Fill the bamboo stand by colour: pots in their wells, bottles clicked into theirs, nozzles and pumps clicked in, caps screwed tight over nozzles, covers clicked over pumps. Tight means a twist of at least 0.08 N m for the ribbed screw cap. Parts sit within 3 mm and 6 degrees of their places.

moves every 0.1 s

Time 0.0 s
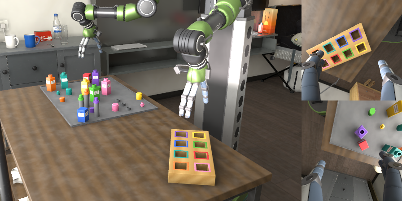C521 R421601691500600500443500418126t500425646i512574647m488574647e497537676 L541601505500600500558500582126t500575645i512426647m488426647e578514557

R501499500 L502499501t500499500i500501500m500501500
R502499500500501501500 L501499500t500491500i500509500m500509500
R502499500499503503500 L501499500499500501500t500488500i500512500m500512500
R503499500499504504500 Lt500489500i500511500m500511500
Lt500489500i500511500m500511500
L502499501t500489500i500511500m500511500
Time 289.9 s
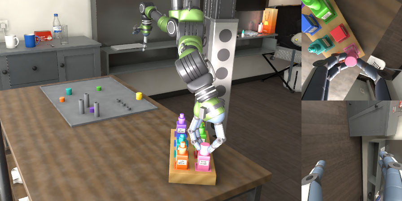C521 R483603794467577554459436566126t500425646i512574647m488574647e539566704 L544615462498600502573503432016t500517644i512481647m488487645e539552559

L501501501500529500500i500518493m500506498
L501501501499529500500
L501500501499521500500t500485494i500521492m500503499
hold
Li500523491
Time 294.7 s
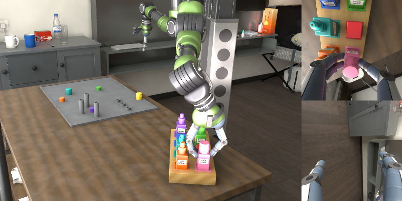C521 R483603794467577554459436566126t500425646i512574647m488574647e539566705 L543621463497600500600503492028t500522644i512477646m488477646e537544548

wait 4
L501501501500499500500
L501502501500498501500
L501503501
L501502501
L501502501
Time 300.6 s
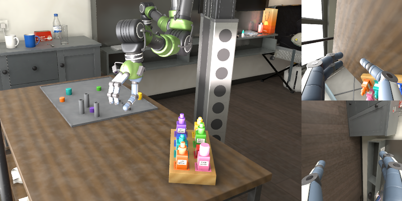C521 R483603794467577554459436566126t500425646i512574647m488574647e539566704 L477597500469578445551562559041t500529645i512471647m488472647e530565590

L454506555516481522500
L462506557520481519500
L468505559522480516500
L476505561524480512500
L483505563525479508500
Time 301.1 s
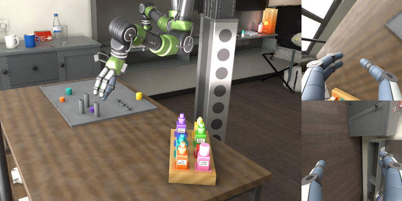C521 R483603794467577554459437566126t500425646i512574647m488574647e539566704 L459599525462582457513551585041t500529645i512471647m488472647e532566597

L491506566526478504500
L497505568527477500500
L504505571527475495500
L510505573526474490500
L516505575524473483500
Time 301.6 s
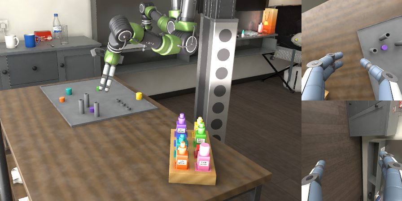C521 R483603794467577554459437566126t500425646i512574647m488574647e539566704 L459602555476595479479516596041t500529645i512471647m488472647e538568605

L521506576523473478500
L526506576517474482500
L531506576510474490500
L535506576504475497500
L538505575502475500500
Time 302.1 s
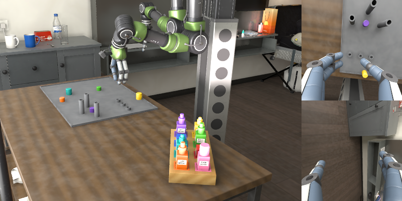C521 R483603794467577554459437566126t500425646i512574647m488574647e539566704 L470604589502600497444503583041t500529645i512471647m488472647e553567616

L539507573501476501500
L539511571501476501500
L535524563501475501500
L530536552501474501500
L520545533501477501500
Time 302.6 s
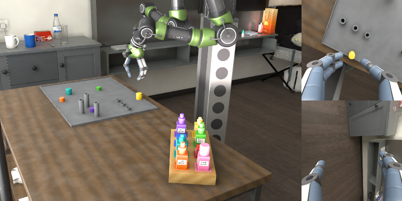C521 R483603795467577554459437566126t500425646i512574647m488574647e539566704 L486612619502600498417503556041t500529645i512471647m488472647e585558612

L510545517501481501500
L502536505501487501500
L500525501500493500500
R500500500 L500513500
hold
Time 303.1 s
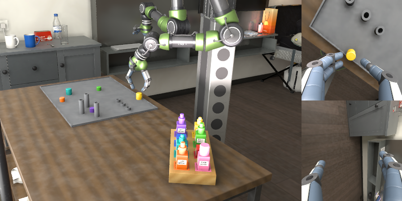C521 R483603794467577554459437566126t500425646i512574647m488574647e539566704 L488626623502600499408502540041t500529645i512471647m488472647e588557604

hold
hold
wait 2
L500500499
hold
L500501499
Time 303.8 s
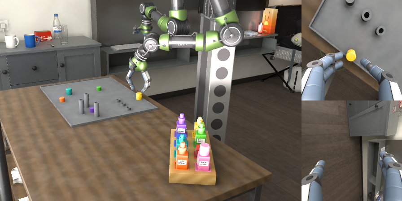C521 R483603794467577554459437566126t500425646i512574647m488574647e539566704 L488627623502600499408502540041t500529645i512471647m488472647e588557604

hold
hold
hold
L501504500t500497500i500503499m500503500
L501509500t500499500i500502499m500501500
L501514500t500498500i500503500m500502500
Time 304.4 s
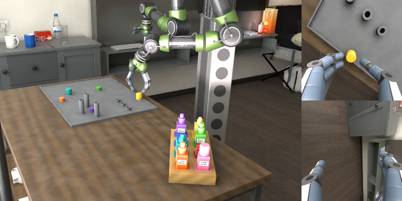C521 R483603794467577554459437566126t500425646i512574647m488574647e539566704 L488629623502600499408502540038t500528645i512473646m488473647e587557604

L501517500i500501500
L500515500i500501500
L500511500t500499500m500501500
L500506500
hold
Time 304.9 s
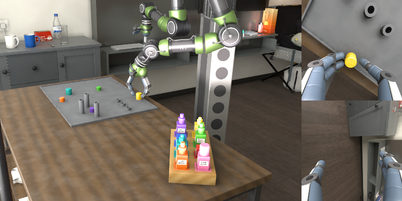C521 R483603794467577554459437566126t500425646i512574647m488574647e539566704 L488634623502600499408502540035t500526645i512474646m488474647e586558605

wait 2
Lt500496500i500504500m500504500
Li500505500m500505500
Lt500496500m500505500
Lt500496500i500505500m500505500
Lt500496500i500505500m500505500
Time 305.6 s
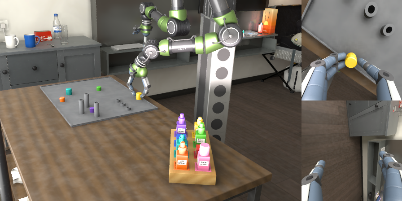C521 R483603794467577554459437566126t500425646i512574647m488574647e539566704 L488634623502600499408502540025t500522645i512479646m488480647e586558605

Lt500496500i500505500m500505500
Lt500501500i500505500m500500499
Lt500499500i500501500m500502500
Lt500494498i500502499m500505499
Lt500490497i500504498m500507498
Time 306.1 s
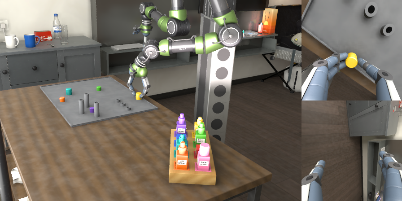C521 R483603794467577554459437566126t500425646i512574647m488574647e539566704 L488634623502600499408502540021t500520646i512482647m488482647e586558605

L500497500t500493497m500505498
L500486500t500493498i500505498m500506498
L500471500m500507498
L501453500500495500500i500506498
L500441499500491500500t500493498
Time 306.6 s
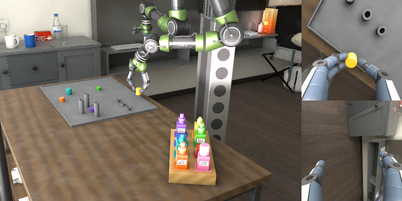C521 R483603794467577554459437566126t500425646i512574647m488574647e539566704 L488626623502600499408502539020t500519645i512482646m488482647e588557604

L497436492500488500500
L491440482500487500500t500491497i500506498m500508497
L481453463500482500500t500490497i500507498m500509497
L471467446500477500500
L465482433500476500500
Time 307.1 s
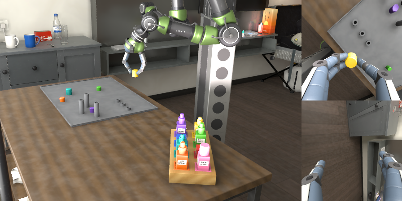C521 R483603794466577554459437566126t500425646i512574647m488574647e539566704 L483602612501600500401501516019t500519645i512483646m488482647e584559612

L463491427500479500500
L463498424499481500500
L465500422499481500500
L469500421499480500500
L474500420499480500500
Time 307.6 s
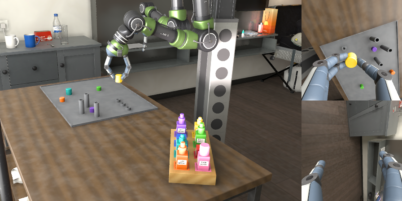C521 R483603794467577554459437566126t500425646i512574647m488574647e539566704 L467600580502600501401502484019t500519645i512483646m488482647e559567618

L481500421499479500500
L488500423499478500500
L499500428499477500500
L509500433499477500500
L521500440499479500500
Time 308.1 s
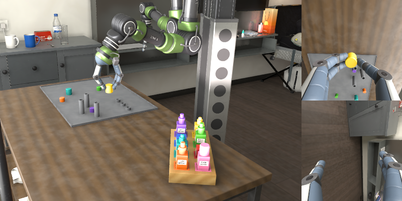C521 R483603794467577554459437566126t500425646i512574647m488574647e539566704 L463600547501600502412502453019t500519645i512483646m488482647e541568608

L532500446499480500500
L545500453499481500500
L555501459500480500500
L566501465500480500500
L573500471500479500500
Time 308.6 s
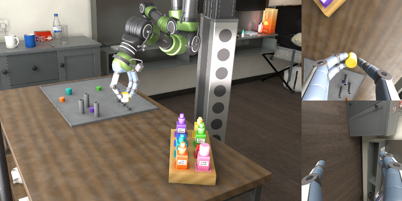C521 R483603794467577554459437566126t500425646i512574647m488574647e539566704 L483600526500600502430502428019t500519645i512483646m488482647e541568606

L579500477499478499500
L581500482499477499500
L583500485499477499500
L583501488500479499500
L581502490500481499500
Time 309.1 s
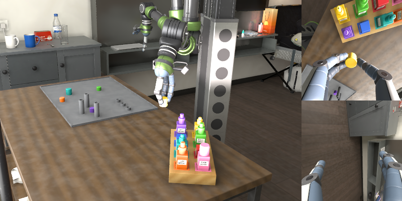C521 R483603794467577554459437566126t500425646i512574647m488574647e539566704 L518600517499600502458502409019t500519645i512483646m488482647e544568613

L578505493500483499500
L567510495500485499500
L553513496500488499500
L534514497500492499500
L519513498
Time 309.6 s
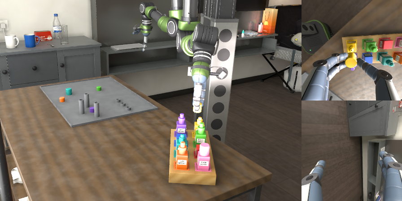C521 R483603794466577554459437566126t500425646i512574647m488574647e539566704 L545604515499600502479502402019t500519645i512483646m488482647e544568614

hold
L502504500
hold
hold
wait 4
R500499500
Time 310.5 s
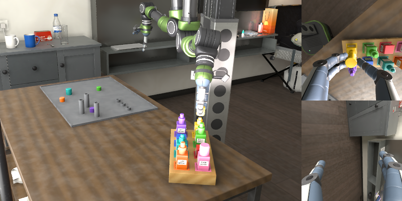C521 R483603794467577554459437566126t500425646i512574647m488574647e539566704 L547606515500600502480502402019t500519645i512483646m488482647e543568615

R500497500e500497500 Le500497501
R500493500e500493500 Le500493502
R501490501e500489500 L501501500e500489503
R501487501e500486500 Le500486504
R501483501e500483500 Le500483504
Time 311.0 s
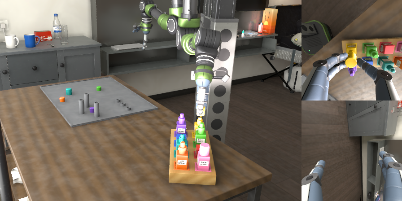C521 R483599794467577554459437566126t500425646i512574647m488574647e539563704 L547607514500600502480502402019t500519645i512483646m488482647e543565615

R500480500e500480500 Le500480504
R500478500e500477500 Le500477504
R500476500e500476500 Le500475504
R501475500e500475500 L500500501e500474503
R501474500e500475500 Le500474502
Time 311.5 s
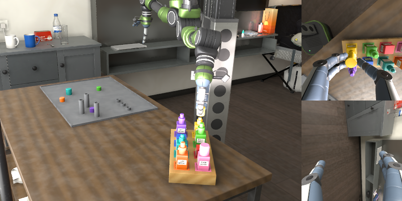C521 R483589794467577554459437566126t500425646i512574647m488574647e539553704 L547607515500600502480502402019t500519645i512483646m488482647e543555616

R501474500e500475500 Le500474502
R501475501e500475500 Le500475501
R500476501e500475500 Le500475500
R500478501e500477500 Le500477499
R500480500e500479500 Le500479499
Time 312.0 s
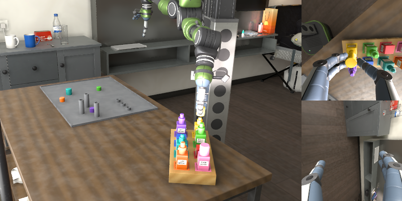C521 R483578794467577554459437566126t500425646i512574647m488574647e539542705 L547607515500600502480502402019t500519645i512483646m488482647e543544616

R501483500e500483500 L501499500e500483499
R501486500e500486500 Le500486500
R501490500e500490500
R500494500e500494500
hold
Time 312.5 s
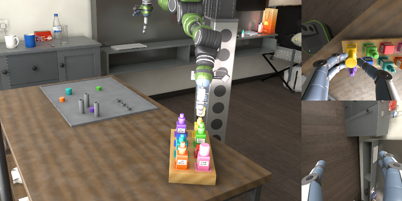C521 R483574794467577554459437566126t500425646i512574647m488574647e539536704 L547607514500600502480502402019t500519645i512483646m488482647e543538615

L500499501
R501499501
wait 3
L500502500501500500500
L500504501502500499500
L500506501
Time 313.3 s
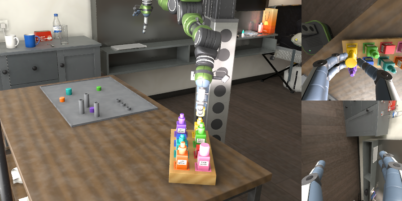C521 R483573794467577554459437566126t500425646i512574647m488574647e539536704 L547607515500600503480503402019t500519645i512483646m488482647e543538615

L500506500
L500506500
L500507500
L500509500
L500510500
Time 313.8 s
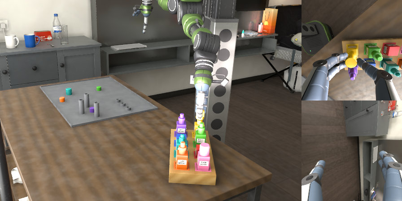C521 R483573794467577554459437566126t500425646i512574647m488574647e539536704 L547611515501600504480504402019t500519645i512483646m488482647e543538614

L500510500
L500509501
hold
L501503501
hold
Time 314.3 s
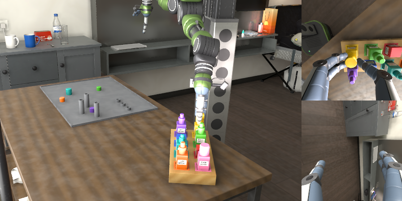C521 R483573794467577554459437566126t500425646i512574647m488574647e539536704 L547613515501600504480504402019t500518645i512482646m488483646e544538614

hold
L500503501500513500500
L500503501501527500500
L500503501501542500500
L500503502501551500500
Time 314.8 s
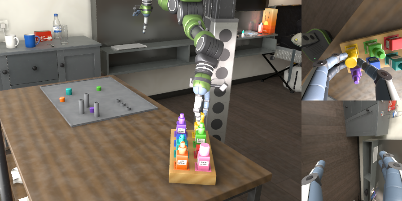C521 R483574794467577554459437566126t500425646i512574647m488574647e539536704 L547613515502600504456504411018t500518645i512482646m488483646e544538612

L499503502500557500500
L500503502500559501500
L500503502500560501500
L500503502501560501500i500508497
L500503502501559500500
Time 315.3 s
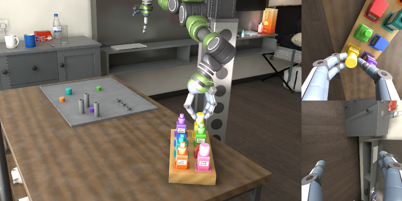C521 R483573794467577554459437566126t500425646i512574647m488574647e539536704 L546614515505600500403505477018t500518645i512482646m488483646e546538601

L500503502501559500500
L501503502501559500500
L501503502501558500500
L501502501501553500500
L500502501501544500500
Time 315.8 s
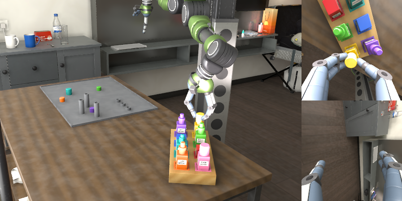C521 R483573794467577554459437566126t500425646i512574647m488574647e539536704 L547614516504600496419505559018t500518645i512482646m488483646e547536590

L500502501501528500500
L500502501501514500500
hold
hold
hold
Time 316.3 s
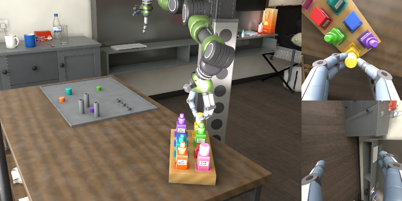C521 R483573794467577554459437566126t500425646i512574647m488574647e539536704 L547614516503600496437505577018t500518645i512482646m488483646e547535587

L500500501t500496499i500504499m500504499
L500499501500498500500t500501500i500501500m500501500
L500498501499487500500t500501500i500499500m500499500
L500499500499473499500t500502500i500497500m500497500
L500499500498458498500t500503500i500496500m500496500
L500498500498448497500t500506500i500494500m500493500
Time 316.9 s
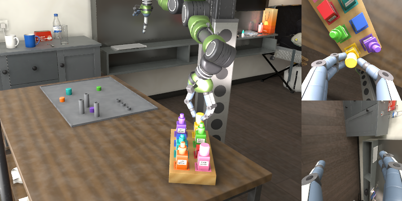C521 R483573794467577554459436566126t500425646i512574647m488574647e539536704 L546613515505600496418507558025t500522645i512479646m488480647e547536590

L500498501498442497500
L499498500499441496500
L500499500499441496500m500499500
L500499499500441496500
R500500500 L500499499501440497500
